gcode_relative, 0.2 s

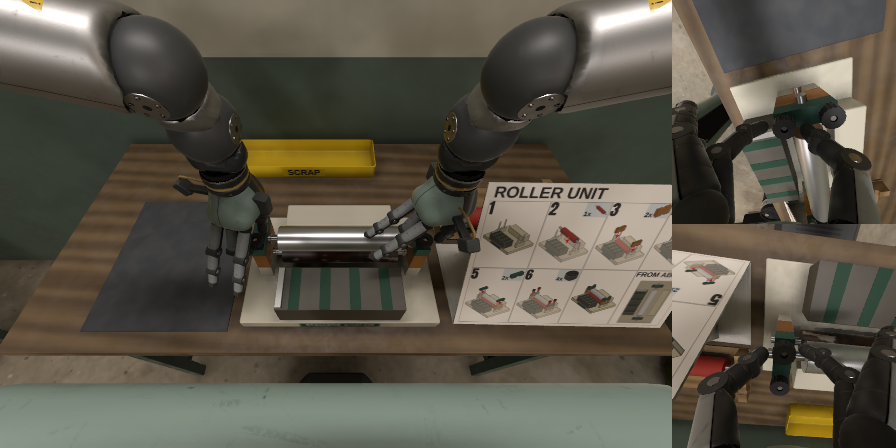R 389 -163 135, -1 0 -100, -18 98 0, 35, tips 0 -27 145, 23 101 131, 0 25 147, -23 101 131. L 389 146 137, 0 1 -100, 95 -31 0, 35, tips 0 28 145, 23 -95 135, 0 -26 146, -23 -96 134. Base. Head 0 55. Camera 127 0 558, 57 0 -82, 0 -100 0

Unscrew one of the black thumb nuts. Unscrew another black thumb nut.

T1 G91 G1 X0.2 Y-0.1 Z0.5 A0.1 B-0.1 C-21.9 S35.0
T1 M100 (index) 0.0 0.7 -1.3
T2 G91 G1 X-0.8 Y1.1 Z-0.2 A0.0 B0.1 C-21.9 S35.0
T2 M100 (index) 0.0 -0.2 -1.1
T2 M100 (ring) 0.0 -1.2 -1.2
